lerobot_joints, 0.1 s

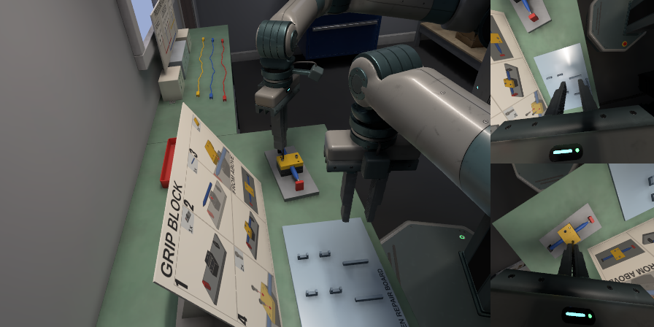R joints 101 0 -96 78 102 -86 97, 599 117 104, -1 1 -100, 34 94 0, 3. L joints 116 71 -102 131 -75 94 -22, 427 361 142, 0 0 -100, -99 -15 0, 30. Torso joints 603. Base. Camera 498 778 597, 22 -74 -64, -97 -21 -9
{"right_j1.pos": 101.0, "right_j2.pos": 0.1, "right_j3.pos": -95.8, "right_j4.pos": 78.2, "right_j5.pos": 102.3, "right_j6.pos": -86.4, "right_j7.pos": 96.9, "right_grip.pos": 3, "left_j1.pos": 116.3, "left_j2.pos": 70.7, "left_j3.pos": -101.7, "left_j4.pos": 131.0, "left_j5.pos": -75.4, "left_j6.pos": 94.1, "left_j7.pos": -21.6, "left_grip.pos": 24, "t1.pos": 603.4, "forward.pos": 0.0, "left.pos": 0.0, "turn_left.pos": 0.0}

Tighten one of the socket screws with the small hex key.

{"right_j1.pos": 102.7, "right_j2.pos": 0.4, "right_j3.pos": -98.5, "right_j4.pos": 79.3, "right_j5.pos": 104.1, "right_j6.pos": -84.3, "right_j7.pos": 131.5, "right_grip.pos": 0, "left_j1.pos": 116.3, "left_j2.pos": 70.6, "left_j3.pos": -101.7, "left_j4.pos": 130.8, "left_j5.pos": -75.3, "left_j6.pos": 94.2, "left_j7.pos": -21.6, "left_grip.pos": 24, "t1.pos": 602.3, "forward.pos": 0.0, "left.pos": 0.0, "turn_left.pos": 0.0}
